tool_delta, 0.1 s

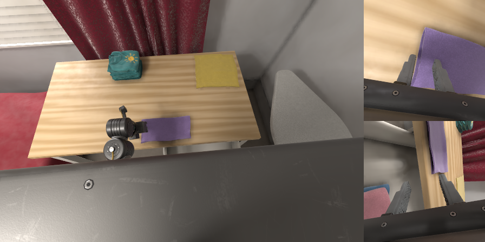R 65 715 126, -40 49 78, -13 -87 48, 53. L -196 727 278, 11 93 34, 98 -15 10, 32. Base. Camera 1616, 0 91 40, 100 0 0

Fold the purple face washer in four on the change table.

R503496486490487492500 L498499507500500500499 B500500500
